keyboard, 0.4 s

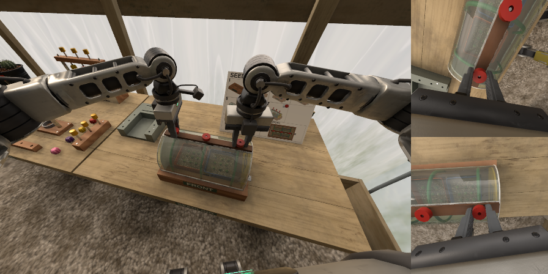R 109 325 279, 0 100 0, 100 0 -8, 25. L -104 326 333, 0 100 1, -9 1 -100, 25. Base. Head -6 47. Camera 533, 0 73 68, 100 0 0

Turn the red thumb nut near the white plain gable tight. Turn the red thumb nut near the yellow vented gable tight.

R> d1 e48 x5 L> s1 e48 x5
